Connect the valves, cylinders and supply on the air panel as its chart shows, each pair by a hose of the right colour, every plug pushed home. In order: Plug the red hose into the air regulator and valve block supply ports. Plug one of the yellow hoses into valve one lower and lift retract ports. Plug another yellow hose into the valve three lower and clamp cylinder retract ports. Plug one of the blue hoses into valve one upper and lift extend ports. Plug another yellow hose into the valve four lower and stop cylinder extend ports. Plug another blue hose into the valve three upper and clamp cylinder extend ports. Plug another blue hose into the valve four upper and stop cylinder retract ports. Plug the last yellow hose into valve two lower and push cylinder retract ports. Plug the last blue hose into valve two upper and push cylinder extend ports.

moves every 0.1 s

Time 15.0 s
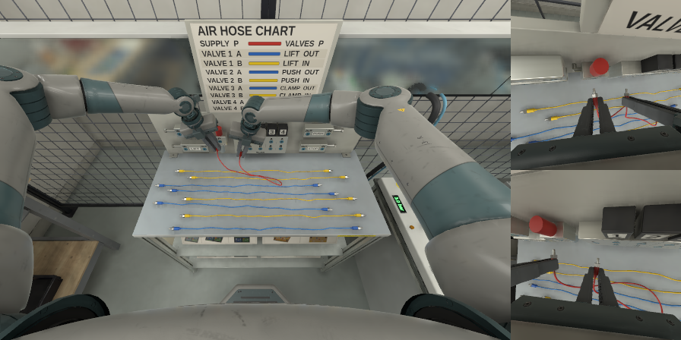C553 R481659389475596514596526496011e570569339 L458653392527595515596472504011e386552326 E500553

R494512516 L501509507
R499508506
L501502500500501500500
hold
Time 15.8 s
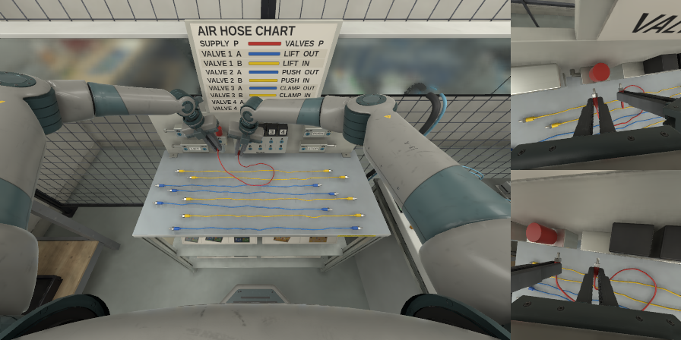C553 R480663394473595514596527500011e565572339 L458655394528595514596472500011e387555327 E500553

hold
hold
hold
R503499499 L502498499
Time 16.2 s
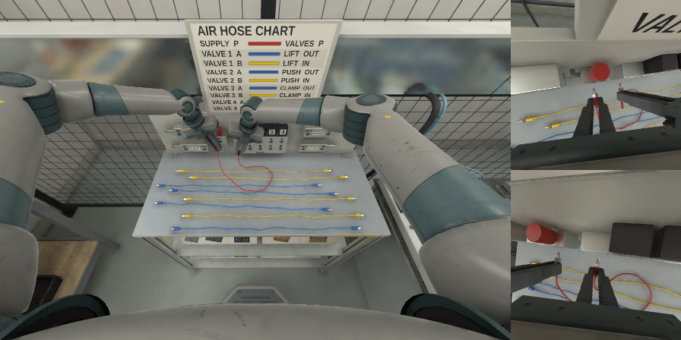C553 R480662394473595514596527500011e565572339 L458655394527595514596472500011e387555327 E500553

hold
hold
L502499498
hold
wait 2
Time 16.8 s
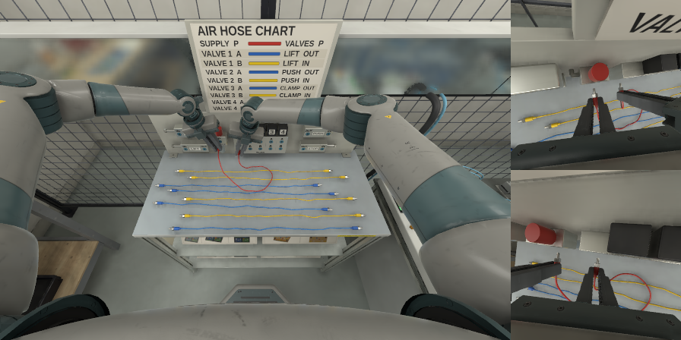C553 R480663394473595514596527500011e566573339 L459655394527595514596472500011e387555327 E500553

R501498501500499501500 L502499501
R501497503500498501500 L502499504
R502497506 L502499507
R501498508 L502499508
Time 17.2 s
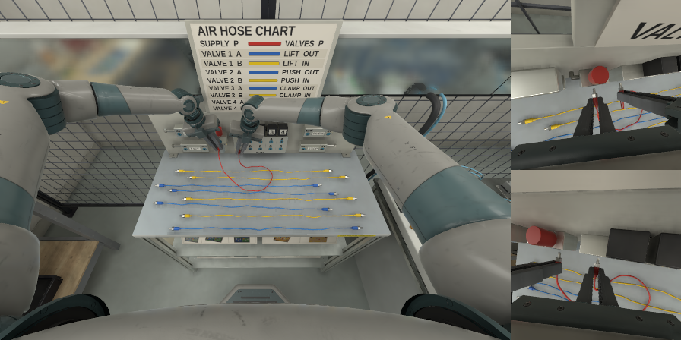C553 R480662396472595513596528501011e566573339 L459655396527595514596472500011e388555328 E500553

R501499509 L501499510
R500499511 L501498512
R500499514 L500498515
R500499517 L500498519
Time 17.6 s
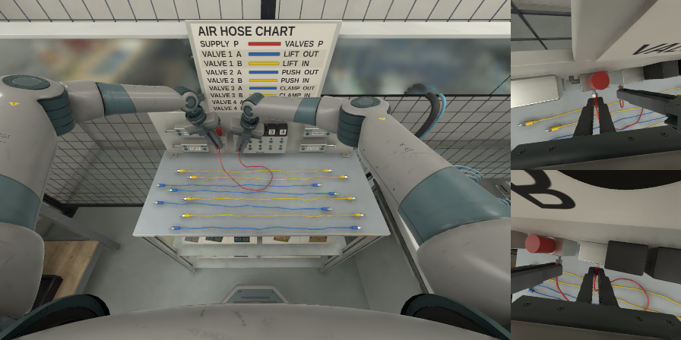C553 R480662400473595512596527501011e562574340 L459656399527596511596472500011e391557330 E500553

R500499515 L500499520
L501499519504498500500
R500499507 L501499515
R500499502e505495501 L500499512e500495499
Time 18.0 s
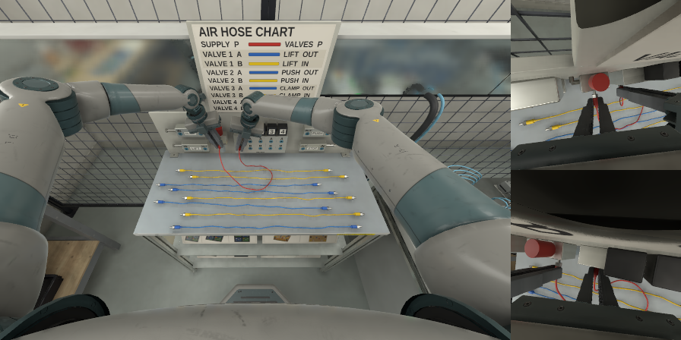C553 R480662403473596512596527501011e559575341 L459656400527596510596473501011e393559333 E500553

R500499498 L500499509e497493499
R500499496 L500499507
hold
hold
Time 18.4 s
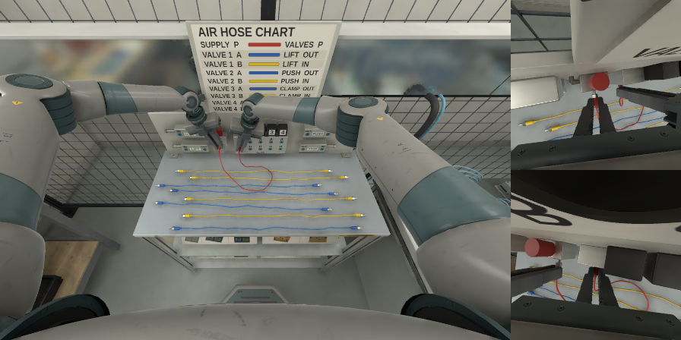C553 R480663401473595514596528501011e561574340 L459656398527596511596473501011e392557330 E500553

R501499497
hold
hold
R501499497499500500514
R501499497499500500510
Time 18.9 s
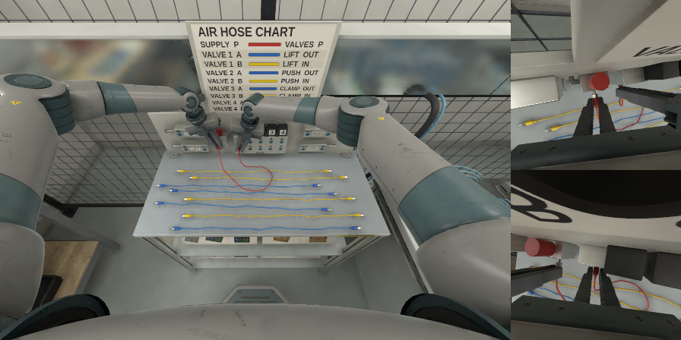C553 R480663400472595513596528501026e562574340 L459656398527596511596472501011e392557330 E500553

R501499499500500500500
hold
R501500500 L500498504
L501498498
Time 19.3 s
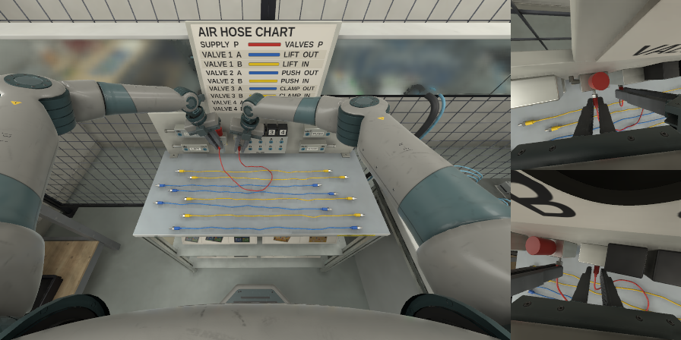C553 R480663400472595513596528501021e562574340 L459656398527595512596472501011e392557330 E500553

L501498492
L501498488
L500497486
L500497489
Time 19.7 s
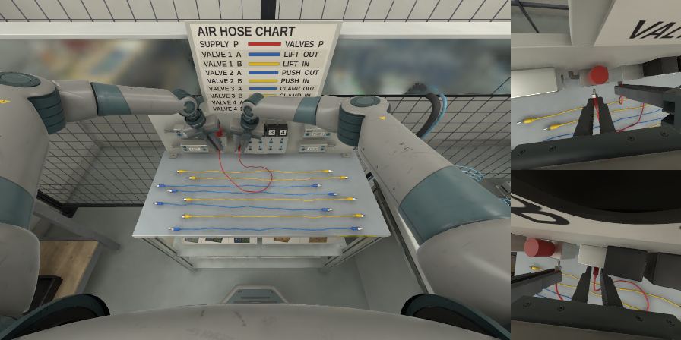C553 R480663399472595513596528501021e562573338 L459656394527595515596472501011e389555327 E500553

hold
hold
hold
hold
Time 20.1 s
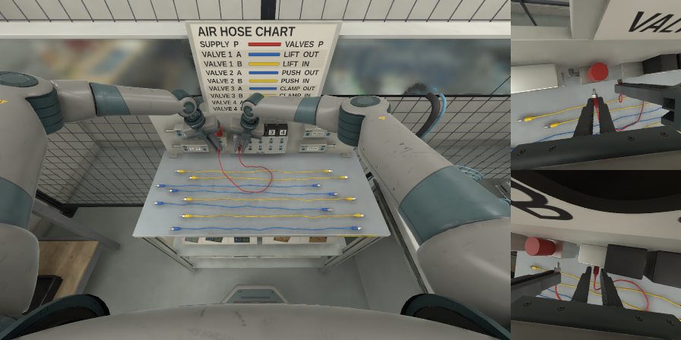C553 R480663400472595513596528501021e562573339 L459656394527595514596472501011e388555327 E500553

L501499499
hold
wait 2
L501498502499501500500
L500498505498501500500
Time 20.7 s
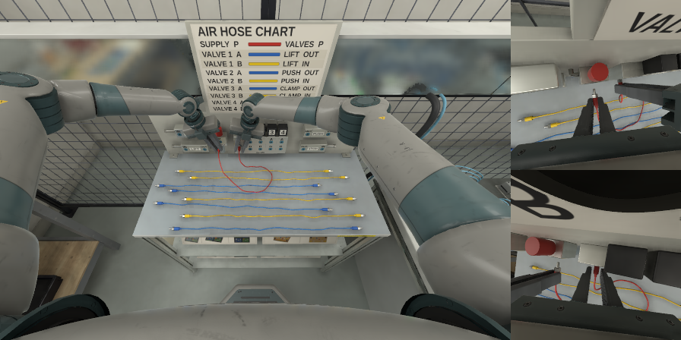C553 R480663400472595513596528501021e562573339 L459656394527595514596472501011e388555328 E500553

L500498508
L501498509
L501498511
L501498511
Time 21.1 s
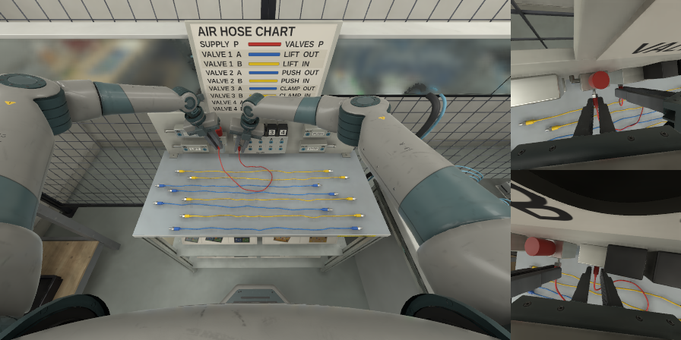C553 R480663400472595513596528501021e562573339 L459655397528595512596472501011e390556329 E500553

L500499514
L501499516
L501499514
hold
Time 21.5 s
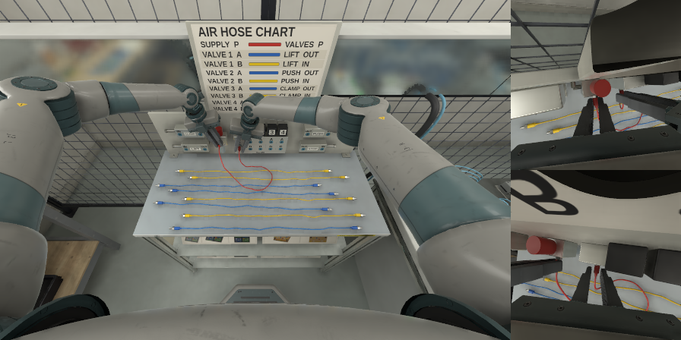C553 R480662400472595513596528501021e562574340 L459655402527596511596472501011e394559331 E500553

L501499505
L501499501
L501499499
L501499496e499495500
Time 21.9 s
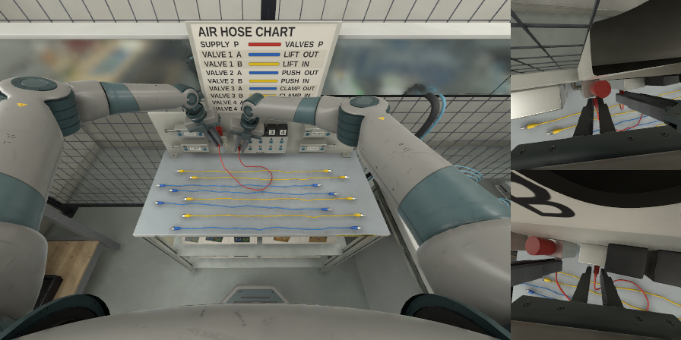C553 R480663400472595513596528501021e562574339 L459655401527596511596472501011e393558330 E500553

Le500496500
hold
hold
hold
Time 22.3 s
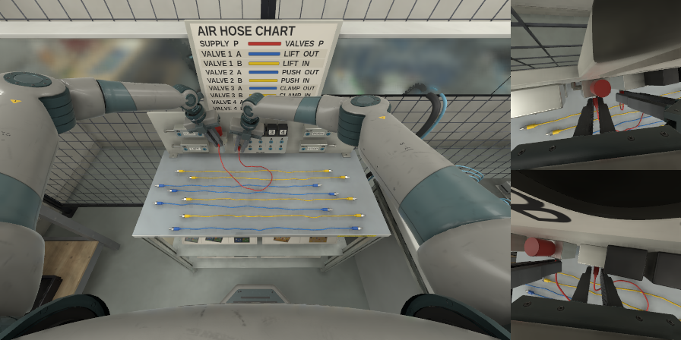C553 R480662399472595513596528501021e563573339 L459655400527595513596472501011e392556329 E500553

hold
L502498497500500500515
L502498496500500500510
hold
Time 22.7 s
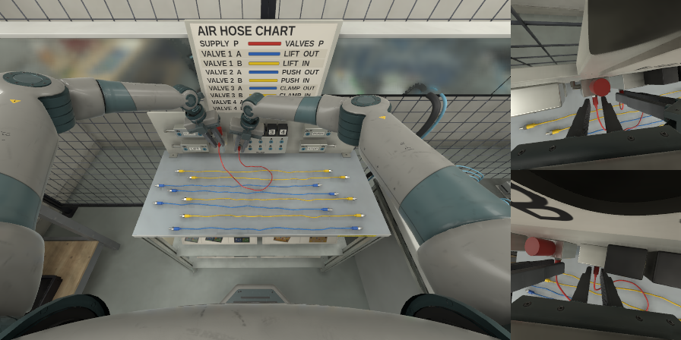C553 R480662399472595513596528501021e563573339 L459655400528595513596472501021e392556329 E500553

hold
R501498498 L500498499
R503492494500501500500 L498492495
R507485488500502500500 L496485490500498501500
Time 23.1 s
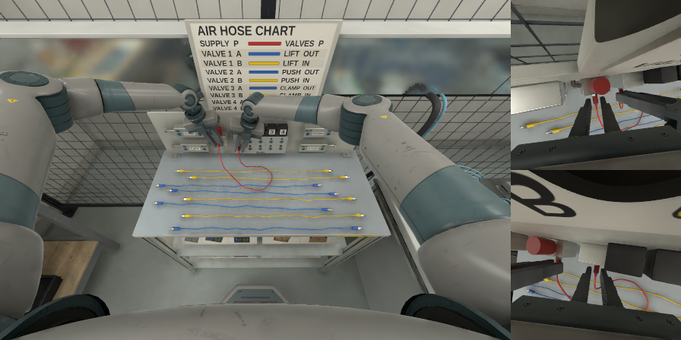C553 R480661399473595513596528501021e563573339 L459654399528595513596472501021e391556329 E500553

R513479477500506499500 L495480481500493502500
R518478466500511498500 L495479472500487502500
R524480458500516497500e532476500 L495483467499482503500
R528486455499520496500e531479498 L495487465499480503500
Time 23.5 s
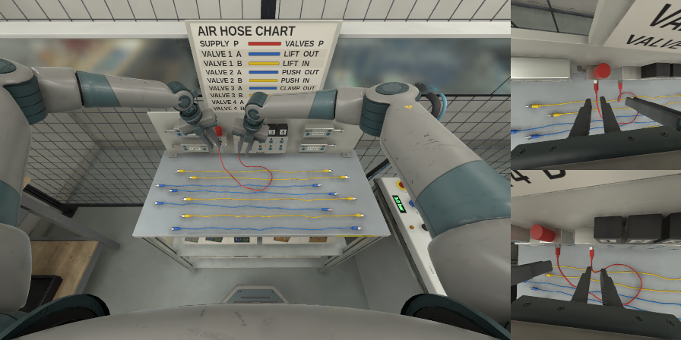C553 R486655388477596517596525488021e573566339 L456648391523596517595475516021e386548326 E500553

R535491461499522496500e530482497 L494491466499478504500
R542497470499523496503e531488495 L493494467499477504500
R550501482498523496500e530494494 L489498473498477504500
R556504491498523496500e532498492 L484502478498477504504
